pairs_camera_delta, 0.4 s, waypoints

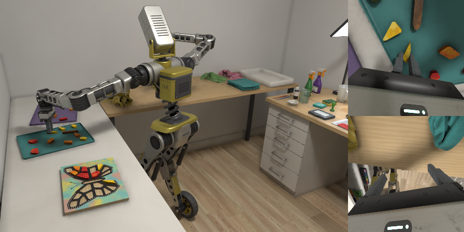R -48 -369 2116, -1 92 39, 68 -28 68, 110. L -694 79 1633, -1 92 40, 5 40 -92, 15. Base. Camera 750, 1 -92 -39

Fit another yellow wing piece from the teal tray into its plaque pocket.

L: position x=+0 y=-8 z=-4 rotation rx=-0.1 ry=+0.0 rz=+0.0 grip=-6
